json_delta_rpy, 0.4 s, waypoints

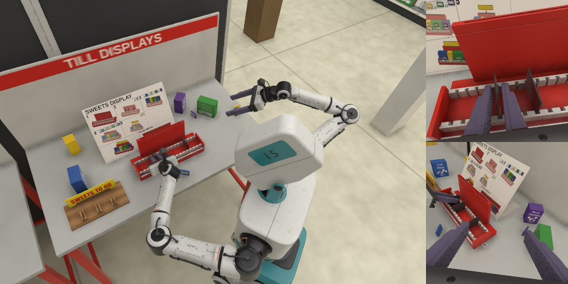R 397 -375 1160, 80 20 -57, 25 -97 0, 100. L 662 -78 917, 71 -41 -57, -50 -86 1, 17. Base. Camera 74 541 2108, 25 -56 -79, -89 -46 5

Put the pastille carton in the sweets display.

{"right": {"position": {"x": 77.1, "y": -28.4, "z": -37.0}, "rotation": {"roll": 0.0, "pitch": 0.1, "yaw": -0.4}}, "left": {"position": {"x": -28.7, "y": 29.4, "z": 50.8}, "rotation": {"roll": 0.0, "pitch": -0.1, "yaw": 2.0}}}
